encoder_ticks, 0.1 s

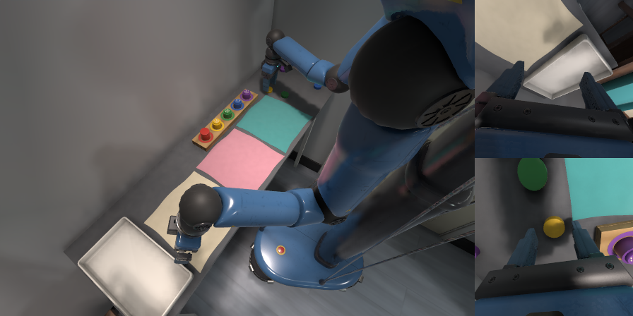R joints 16 15 82 0 -97 -16, 510 -342 36, 0 0 -100, 0 100 0, 58. L joints 47 -12 133 4 -103 -12, 311 444 158, 27 19 -95, -56 83 0, 94. Torso joints 713. Base. Camera 107 490 748, 33 -46 -83, -82 -58 -1
2233,2217,2985,2048,941,1862,58,2588,1917,3563,2095,876,1916,94,713,0,0,2048

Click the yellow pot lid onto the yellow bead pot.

2233,2216,2962,2048,966,1862,58,2588,1917,3563,2095,876,1916,94,713,0,0,2048
